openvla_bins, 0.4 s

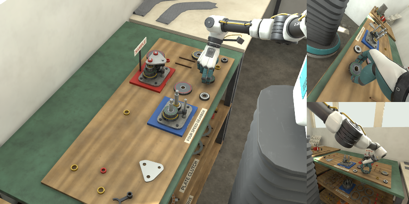R 245 -110 1580, -1 71 70, -44 63 -64, 46, tips 15 16 124, 24 77 126, 6 77 125, -10 42 57, -22 41 52. Camera 1074, 1 -71 -70

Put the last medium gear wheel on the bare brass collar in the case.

87 116 94 128 160 159 85 128 128 128 128 128 128 128 128 128 128 128 128 128 128 128
